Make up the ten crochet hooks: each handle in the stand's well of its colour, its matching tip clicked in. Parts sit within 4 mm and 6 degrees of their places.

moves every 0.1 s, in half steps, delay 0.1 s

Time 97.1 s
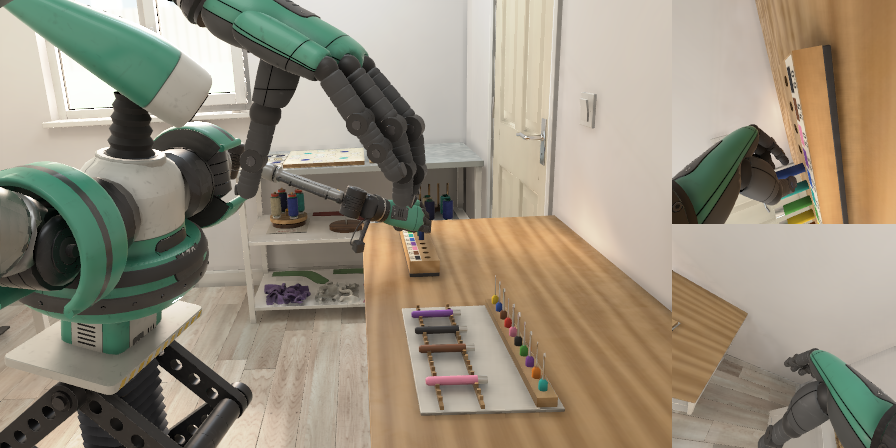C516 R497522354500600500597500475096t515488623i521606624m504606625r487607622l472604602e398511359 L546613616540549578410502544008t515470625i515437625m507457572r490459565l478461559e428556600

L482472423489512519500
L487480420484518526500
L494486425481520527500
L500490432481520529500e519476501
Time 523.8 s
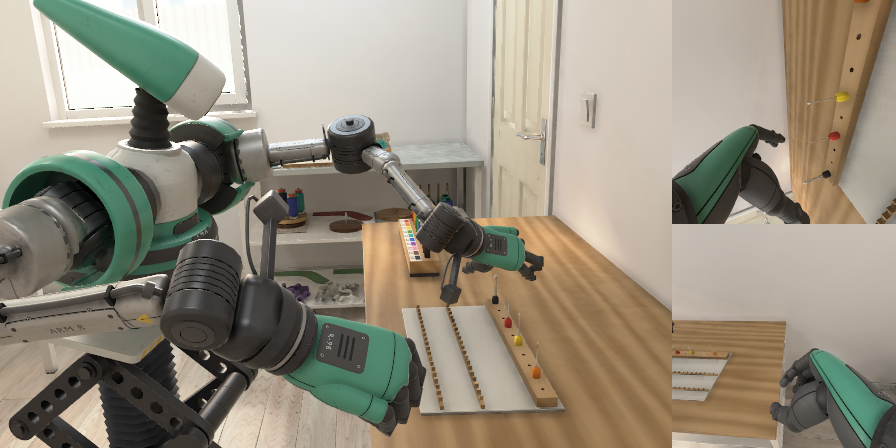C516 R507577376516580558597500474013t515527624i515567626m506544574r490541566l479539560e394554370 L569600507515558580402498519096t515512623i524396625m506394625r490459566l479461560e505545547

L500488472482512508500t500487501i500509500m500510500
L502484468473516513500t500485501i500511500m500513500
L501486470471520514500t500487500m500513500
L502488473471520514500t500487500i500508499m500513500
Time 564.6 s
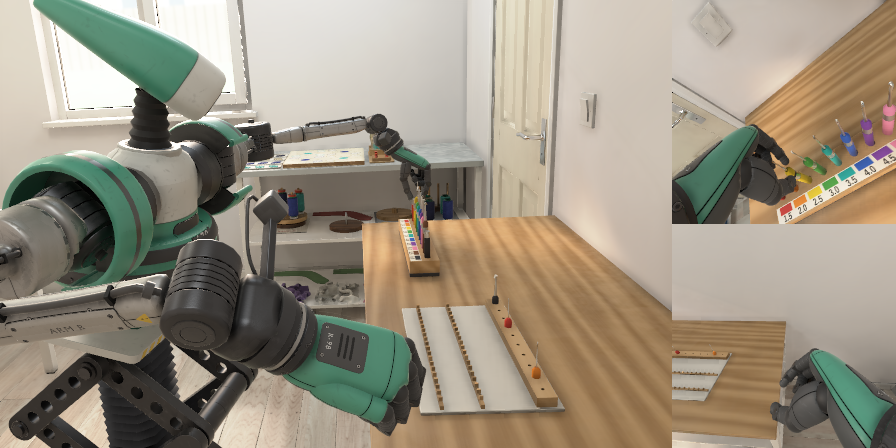C516 R507577376516580558597500474013t515527624i515567626m506544574r490541566l479539560e394554370 L548596645500600500400500502007t515469624i516437626m506456574r490459566l479461559e445551622

hold
hold
hold
Lt500495500i500505500
hold
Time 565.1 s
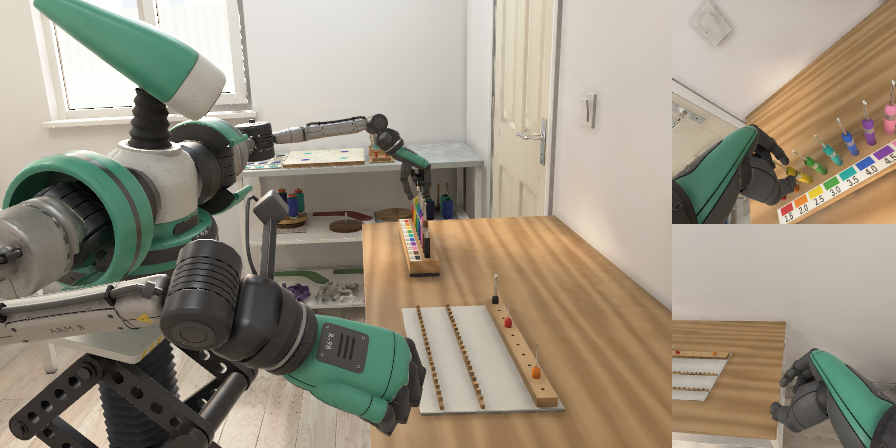C516 R507577376516580558597500474013t515527624i515567626m506544574r490541566l479539560e394554370 L548597645500600500400500502007t515469624i516437626m506456574r490459566l479461559e445551622

Li500505500
Lt500496500i500505500
Lt501496500i501506500
Lt501497499i501504499
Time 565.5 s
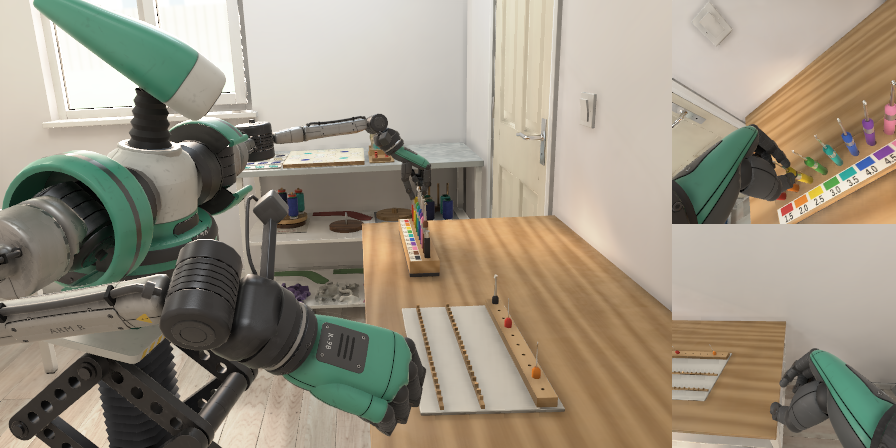C516 R507577376516580558597500474013t515527624i515567626m506544574r490541566l479539560e394554370 L548596645500600500400500502000t515464625i516442626m506456574r490459566l479461559e445551622

Lt501493497i501508496m500500498r500500499l500500499
Li501507497m500500497r500500498l500500498
Lt500490498i501509498m500500497r500500497
Lt500491498m500500497l500499498
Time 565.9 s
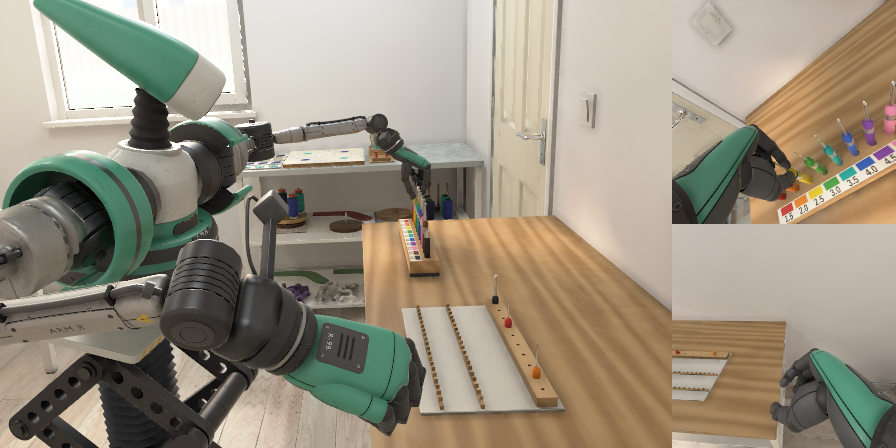C516 R507577376516580558597500474013t515527624i515567626m506544574r490541566l479539560e394554370 L548596645500600500400500502000t515463624i516445625m506456572r490460564l479461558e445551622

hold
Lr500500499
L499502502
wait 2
L499504502
L499506502
L501508503
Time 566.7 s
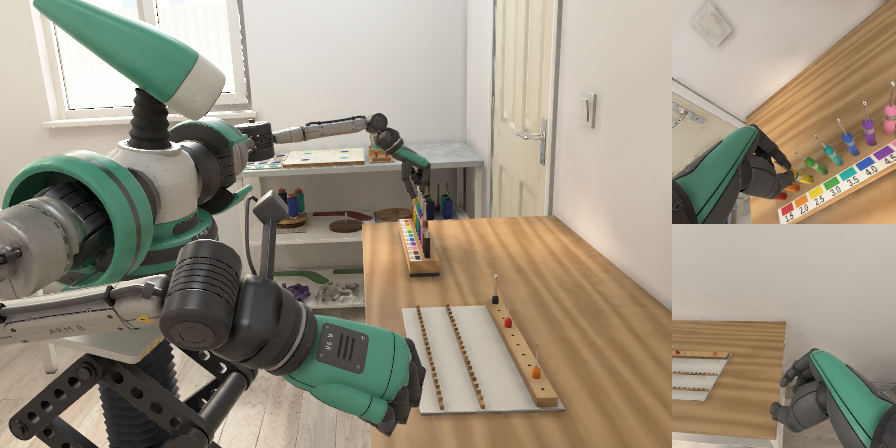C516 R507577376516580558597500474013t515527624i515567626m506544574r490541566l479539560e394554370 L548596645500600500400500502000t515462624i516445626m506456570r490460562l478460557e445551622

L501510503
L500512504
L500514504
hold
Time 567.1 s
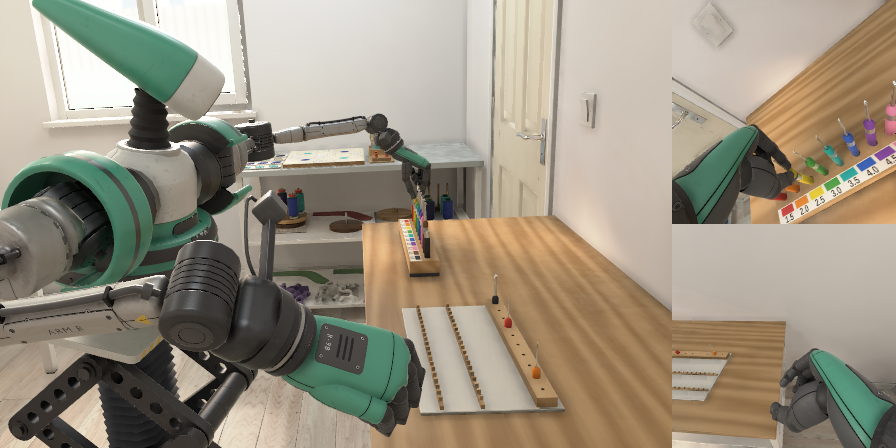C516 R507577376516580558597500474013t515527624i515567626m506544574r490541566l479539560e394554370 L548596646500600500400500502000t515462624i516445626m506456570r490460562l478460557e445551622

hold
hold
L497514503500500500500
L496516505501500498500
L493516506500500496500
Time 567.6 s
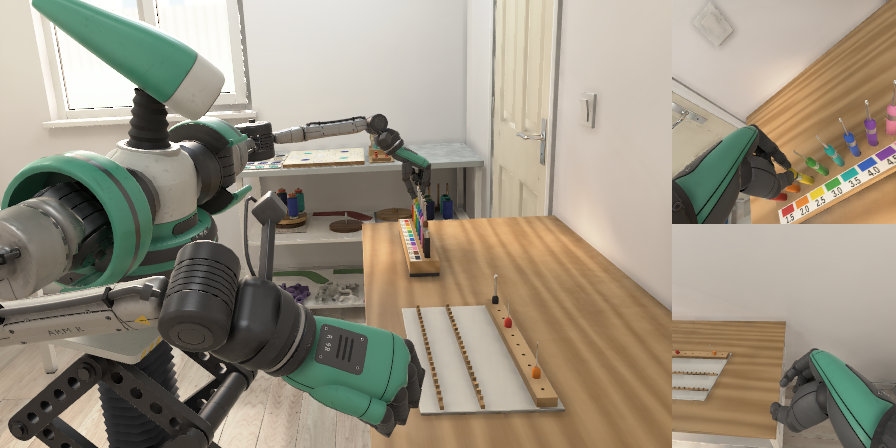C516 R507578376516580558597500474013t515527624i515567626m506544574r490541566l479539560e394554370 L548597646501600500400501502000t515461624i516445626m506456570r490460562l478460557e445551622

L493518506500500496500
L494520509499500497500
L495520507501500498500
L495522507501500498500
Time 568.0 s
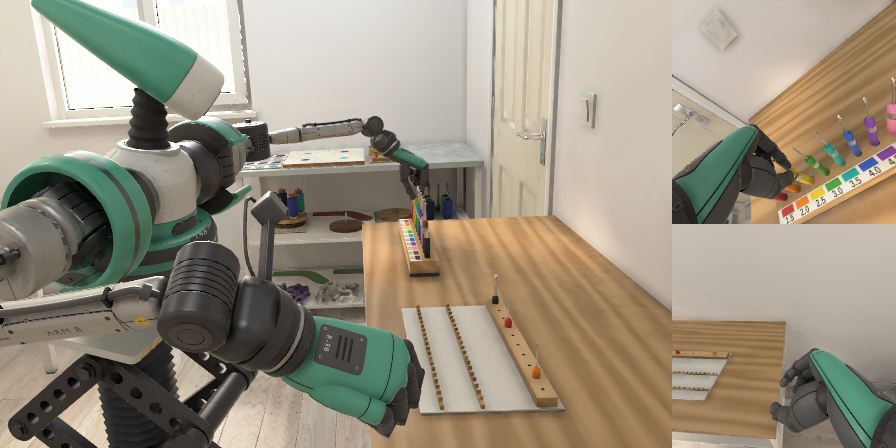C516 R507578376516580558597500474013t515527624i515567626m506544574r490541566l479539560e394554370 L548597646505600499400505502000t515461624i516444626m506456570r490460562l478460557e443552623

Lt502493498i502510496l501500499
L495524507
L497524507499500502500
hold
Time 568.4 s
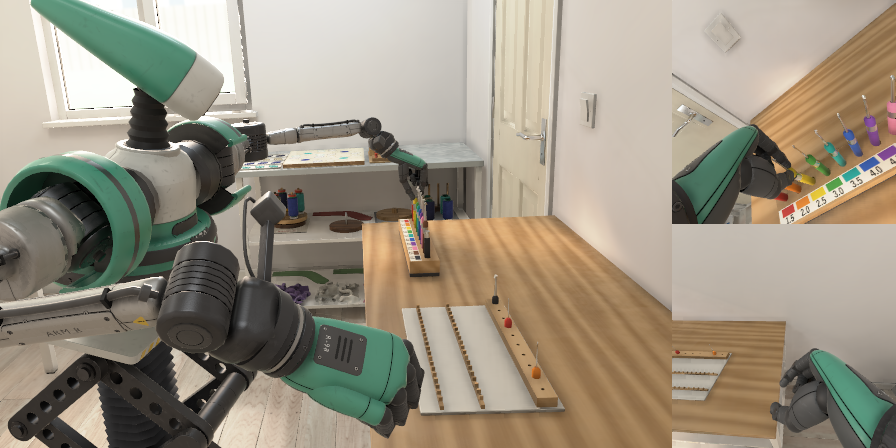C516 R507578375516580558597500474013t515527624i515567626m506544574r490541566l479539560e394554370 L547597646507600500400507502000t515461624i516444626m506456570r490460562l479460556e441552623

hold
L498522506
hold
hold
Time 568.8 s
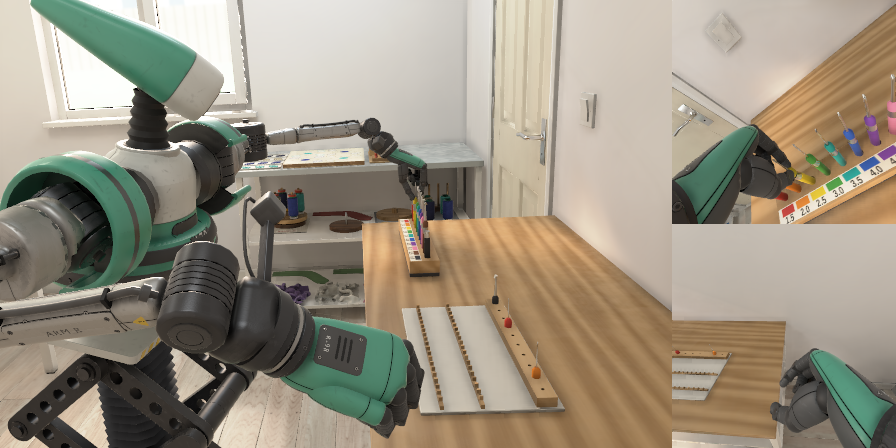C516 R507578375516580558597500474013t515527624i515567626m506544574r490541566l479539560e394554370 L547597646508600499400508502000t515461624i516444626m506456570r490460562l479460556e441552623

L498524506
L497524507500500500500
L497526507
L497526507
hold
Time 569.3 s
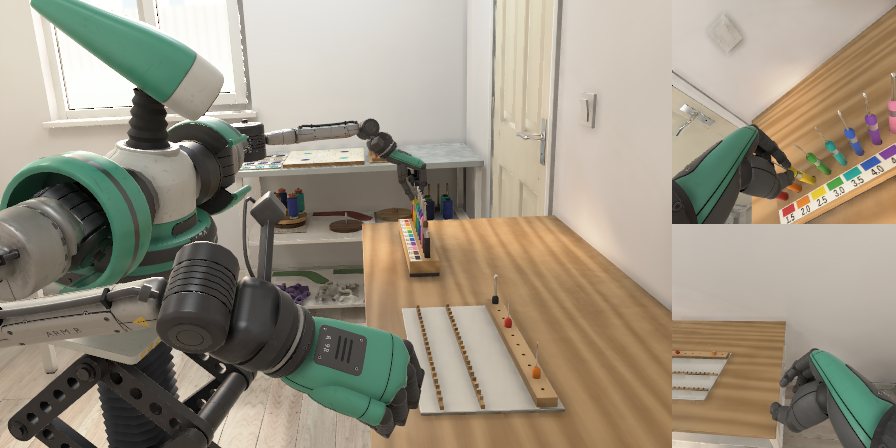C516 R507578375516580558597500474013t515527624i515567626m506544574r490541566l479539560e394554370 L547597647509600499400509501000t515461624i516444626m506456570r490460562l479460556e440552623

L498520506
L498522506
hold
hold
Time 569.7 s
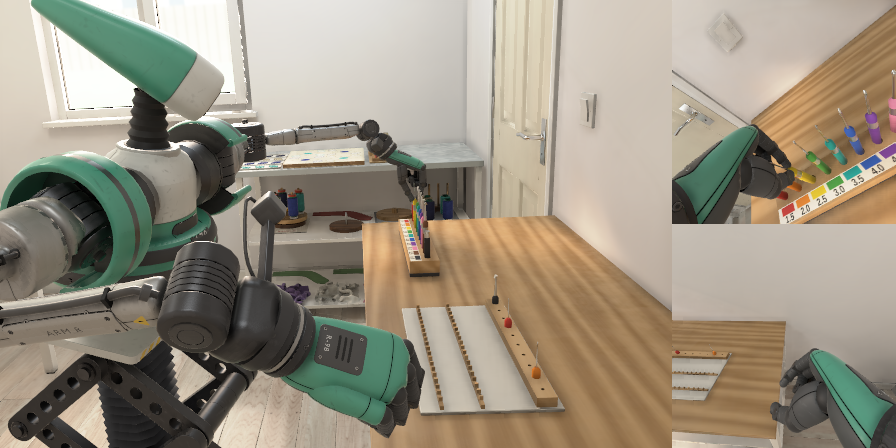C516 R507578375516580558597500474013t515527624i515567626m506544574r490541566l479539560e394554370 L547598647509600499400509501000t515461624i516444626m506456570r490460562l479460556e440552623

L502514501501500507500
L504508495502500512500
L507504492500500515500
L507500492501500513500
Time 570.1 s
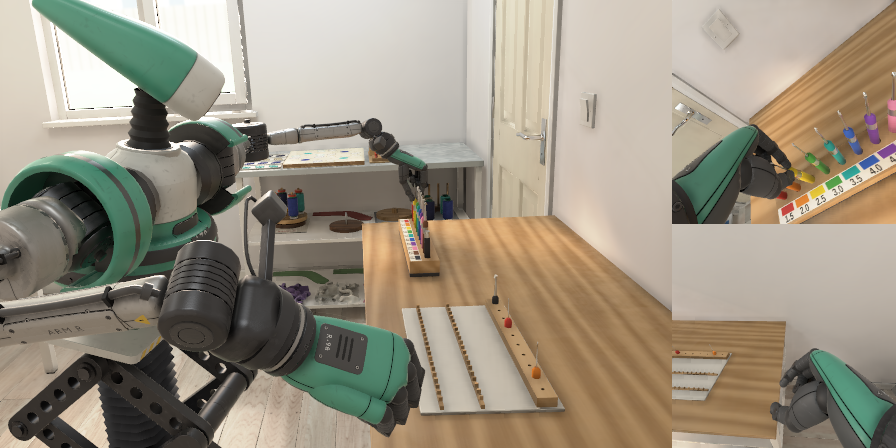C516 R507578376516580558597500474013t515527624i515567626m506544574r490541566l479539560e394554370 L547598647506600499400506501000t515461624i517444626m506456570r490460562l479460556e442552623

L505500493501500509500t500492498i501509498
L501500498
hold
hold
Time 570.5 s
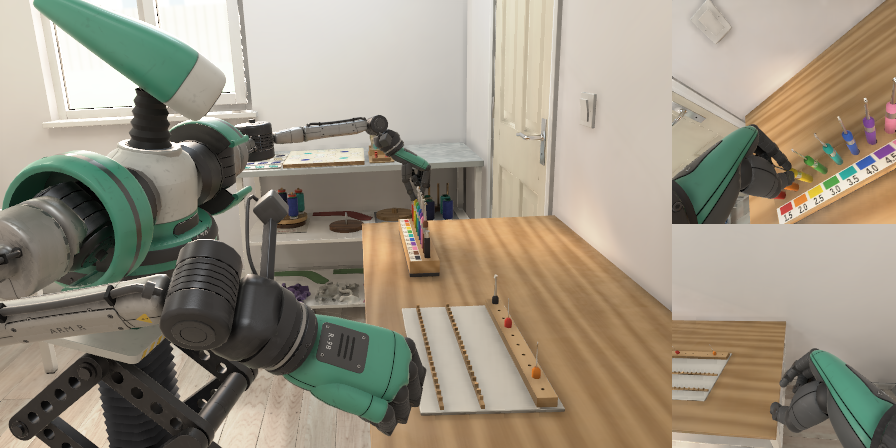C516 R507577376516580558597500474013t515527624i515567626m506544574r490541566l479539560e394554370 L548597646500600500400500501000t515462625i516446626m506456570r490460562l479460556e445551622

Lt501494498i501505498
Lt500498499i500502499
Lt500501500i500499500
Lt500501500i500499500
Lt500502500i500498500
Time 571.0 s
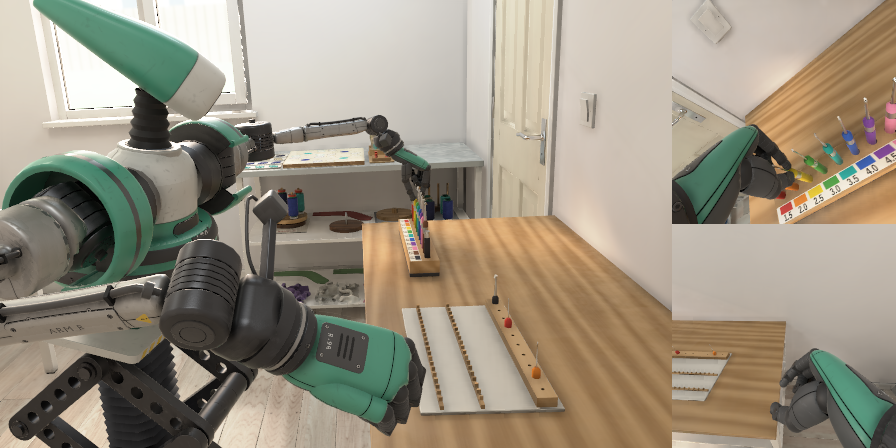C516 R507577376516580558597500474013t515527624i515567626m506544574r490541566l479539560e394554370 L548597646499600500400499501000t515463625i516445626m506456570r490460562l479460556e445551622

Lt500503500i500498500
Lt500506500i499493500m500500501r500500501l500500501
Lt501511500i499488499m500500502r500500502l500500502
Lt501508500i499490499l500501502
Lt500504500i499495500m500500502r500500502l500501502
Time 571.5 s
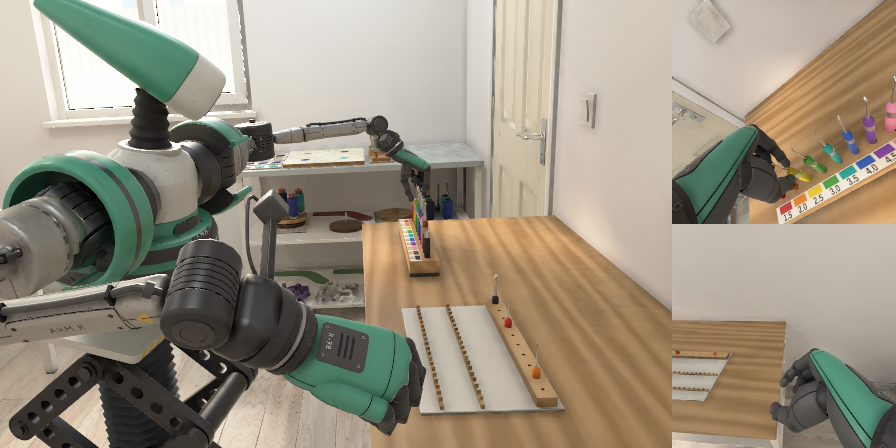C516 R507577376516580558597500474013t515527624i515567626m506544574r490541566l479539560e394554370 L548598646499600500400499501003t515467625i516441626m506456570r490460562l479460556e445551622

Lm500500502r500500502
Lt500499500i500501500l500500501
L500498500m500500502l500500501
L500486500
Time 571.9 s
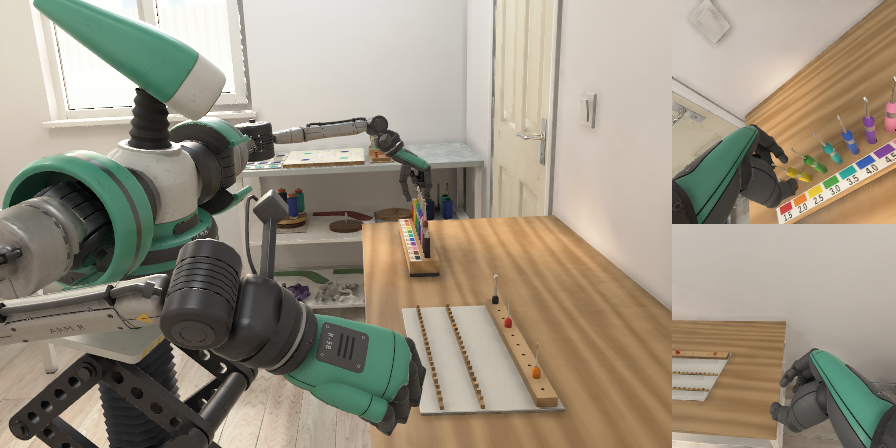C516 R507577376516580558597500474013t515527624i515567626m506544574r490541566l479539560e394554370 L548598646499600500400499501013t515473625i515433626m507456573r490460565l479461559e445551622

L500470500
L500450500
L500436500
L500438500
